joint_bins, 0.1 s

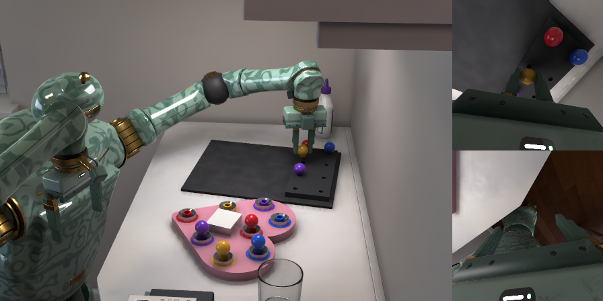R joints 155 48 -81 123 -91 133 -144, 369 -184 160, 0 0 -100, 0 -100 0, 110. L joints 145 60 -109 69 -127 133 81, 592 491 69, -1 0 -100, 84 54 -1, 29. Torso joints 101. Base. Camera 1093 -946 808, -41 80 -44, 89 46 -1

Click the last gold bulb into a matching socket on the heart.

128 128 128 128 128 128 128 255 131 127 131 140 128 134 138 40 128 128 128 128
